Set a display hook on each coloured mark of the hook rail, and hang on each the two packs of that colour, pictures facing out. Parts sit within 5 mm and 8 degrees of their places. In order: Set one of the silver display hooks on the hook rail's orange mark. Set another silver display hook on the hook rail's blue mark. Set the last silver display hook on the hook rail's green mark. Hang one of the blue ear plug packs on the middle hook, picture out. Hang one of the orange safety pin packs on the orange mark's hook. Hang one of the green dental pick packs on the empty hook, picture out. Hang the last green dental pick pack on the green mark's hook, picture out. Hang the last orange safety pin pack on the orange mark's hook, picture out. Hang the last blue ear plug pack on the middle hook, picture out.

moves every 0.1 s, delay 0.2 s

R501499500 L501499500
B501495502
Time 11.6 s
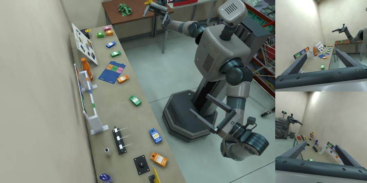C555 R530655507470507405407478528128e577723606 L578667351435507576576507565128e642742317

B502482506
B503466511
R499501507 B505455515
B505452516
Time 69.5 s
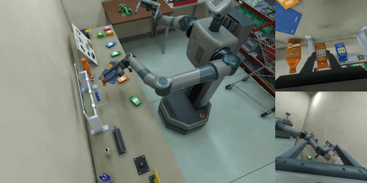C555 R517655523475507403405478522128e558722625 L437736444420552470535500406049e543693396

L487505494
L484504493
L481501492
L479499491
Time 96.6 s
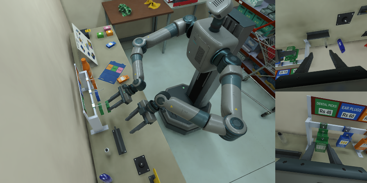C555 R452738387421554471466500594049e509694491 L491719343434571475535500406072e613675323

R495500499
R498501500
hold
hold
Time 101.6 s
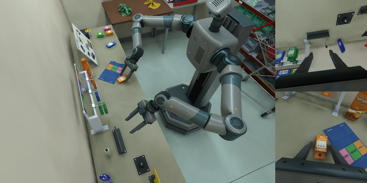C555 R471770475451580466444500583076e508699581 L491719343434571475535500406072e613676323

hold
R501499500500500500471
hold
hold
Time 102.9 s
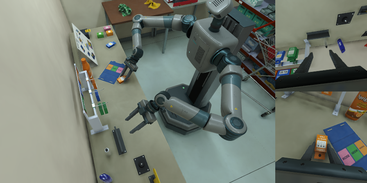C555 R471771475451580466444500583049e508699581 L491719343434571475535500406072e613676323

R506466502496507499500
R504463499491514496500
R499466494486522494500
R495472492483527492500
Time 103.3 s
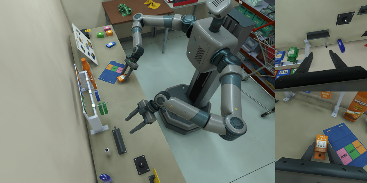C555 R473763476450580466447503585049e508696582 L491719343434571475535500406072e613676323

R494479490481530491500
R493483490480531491500
R492485489479531491500
R492487489478531491500
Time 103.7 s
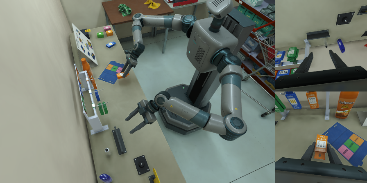C555 R471754473447578467477524594049e507698579 L491719343434571475535500406072e613676323

R491487490478531492500
R491488490478531492500
R491488490477531492500e499516484
R491489489477530491500e499516484
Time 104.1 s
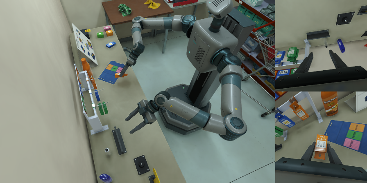C555 R468750469443576468515548587049e507704575 L491719343434571475535500406072e613676323

R491489488476530492500e499516483
R490490489476530492500e500519483
R490490489476529492500
R490491490476529492500
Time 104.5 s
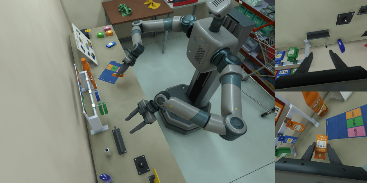C555 R465747465439573468547565560049e506709570 L491719343434571475535500406072e613676323

R489491489475529492500
R489491489475529492500
R489491489475528492500
R489491489474528492500
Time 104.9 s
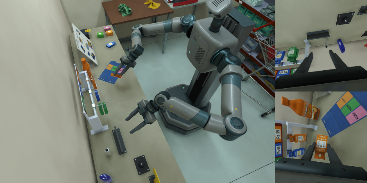C555 R461744461436570469568571520049e507716564 L491719343434571475535500406072e613676323

R489492489474528492500
R489492489474528492500
R488492489473527493500
R488493490473527493500
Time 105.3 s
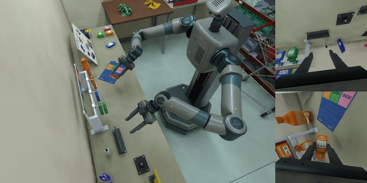C555 R457741457433568470574563475049e509724556 L491719343434571475535500406072e613676323

R488493490473526493500
R487493490472526493500
R486493489472526493500
R484493488472526493500
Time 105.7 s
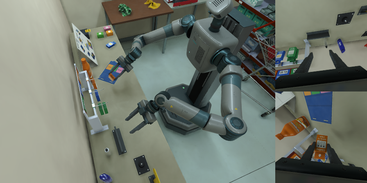C555 R452739453429565471565542436049e512732548 L491719343434571475535500406072e613676323

R481493486474524494500
R478493485476521495500
R476494486483515497500e503503475
R478495489490509498500
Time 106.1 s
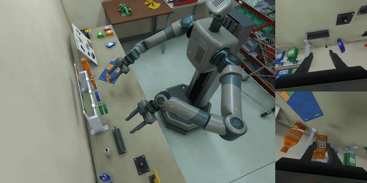C555 R446737448426562472544512411049e515738537 L491719343434571475535500406072e613676323

R485496493
hold
R498499500
hold
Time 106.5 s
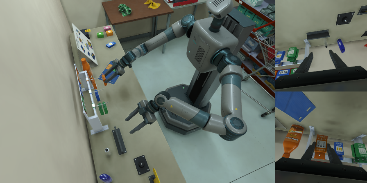C555 R440736445425561473534500406049e515737532 L491719343434571475535500406072e613675323

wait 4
R501499502
hold
hold
R499499501499500502500
R498499501498500503500
R496499500498500503500
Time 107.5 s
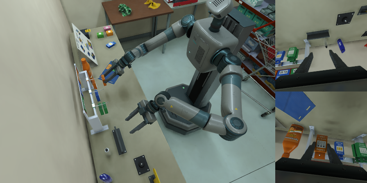C555 R439736445425560473534500406049e515737533 L491719343434571475535500406072e613675323

R495499499
R492500498
R490501497
R487503497
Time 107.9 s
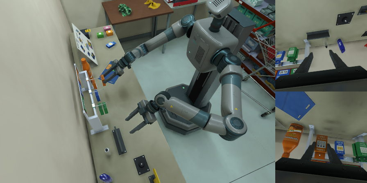C555 R438736444423558472534500406049e515738533 L491719343434571475535500406072e613675323

R486505496
R486504496
R486502495
R488500496
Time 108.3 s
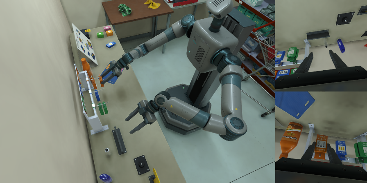C555 R433738443423558472534500406049e515737531 L491719343434571475535500406072e613675323

R491499497
R494500499
hold
R499501501
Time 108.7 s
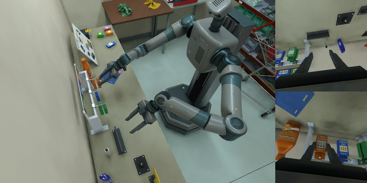C555 R429738441423558472534500406049e514736529 L491719343434571475535500406072e613675323

hold
hold
hold
R501498501500500500523
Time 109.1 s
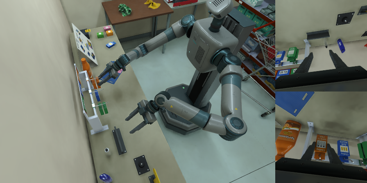C555 R428739441423558472534500406049e514736529 L491719343434571475535500406072e613675323

hold
hold
hold
hold
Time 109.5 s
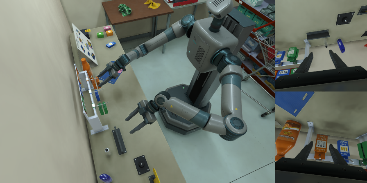C555 R428739441423558472534500406072e514736529 L491719343434571475535500406072e613675323

hold
R512499506
R522499512
R529500525
R529501538500499500500e507513538
R524503552501498499500e507510552
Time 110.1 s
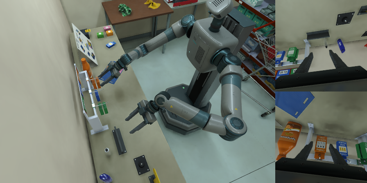C555 R434739444423558472534500406072e516738533 L491719343434571475535500406072e613675323

R517503563501497498500e508506562
R511504569502496497500e509501567
R508504572502495497504
R506505572503495496500
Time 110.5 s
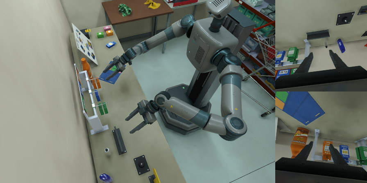C555 R441740463425559470537500407072e518741552 L491719343434571475535500406072e613675323

R504504572503494496500
R503505571504493495500
R502505572504493495500
R501505571503493495500
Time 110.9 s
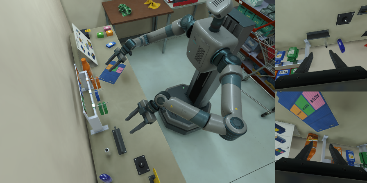C555 R442742487430563467543502410072e524738576 L491719343434571475535500406072e613675323

R500505571503493495500
R499505571503493495500
R499505571503493496500
R499506571503493496500
